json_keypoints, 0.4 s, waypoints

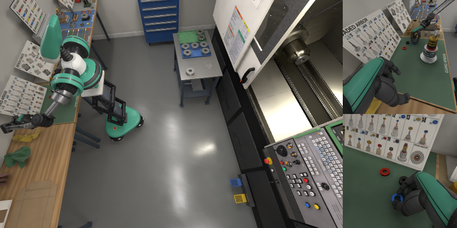R 523 -184 19, -4 51 -86, 100 8 0, 7, tips 16 31 124, 16 61 125, 6 43 70, -10 41 62, -21 39 57. L 497 273 202, -41 -28 -87, -57 82 1, 35, tips 15 -13 125, 15 -81 125, 7 -44 74, -10 -41 66, -21 -39 60. Base. Camera -684 943 1361, -4 -43 -90, -99 13 -2
{"right": {"points": [527.8, -244.9, 122.2, 509.3, -185.0, 18.9, 535.7, -182.8, 18.9], "thumb": [16.1, 30.6, 123.7], "index": [16.0, 61.0, 124.8], "middle": [6.3, 43.1, 70.4], "ring": [-10.0, 40.6, 62.4], "little": [-20.9, 39.0, 56.6]}, "left": {"points": [546.1, 306.1, 305.8, 481.0, 295.2, 202.0, 512.1, 250.4, 201.5], "thumb": [15.5, -12.7, 124.5], "index": [15.2, -80.6, 125.4], "middle": [6.7, -43.9, 73.9], "ring": [-9.8, -40.6, 65.9], "little": [-21.0, -38.8, 59.9]}, "base": [0.0, 0.0, 0.000]}

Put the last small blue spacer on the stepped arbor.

{"right": {"points": [527.4, -244.8, 128.9, 511.7, -184.9, 25.7, 531.8, -183.2, 25.6], "thumb": [16.2, 41.6, 120.8], "index": [17.1, 49.8, 120.9], "middle": [6.2, 44.4, 66.6], "ring": [-10.0, 42.2, 59.1], "little": [-21.3, 41.0, 53.4]}, "left": {"points": [547.4, 306.4, 305.7, 481.8, 294.7, 202.3, 513.0, 250.2, 201.8], "thumb": [15.6, -12.0, 124.5], "index": [15.0, -80.9, 125.4], "middle": [6.7, -43.9, 74.0], "ring": [-9.9, -40.6, 65.9], "little": [-20.8, -38.7, 60.0]}, "base": [0.4, -0.1, 0.000]}
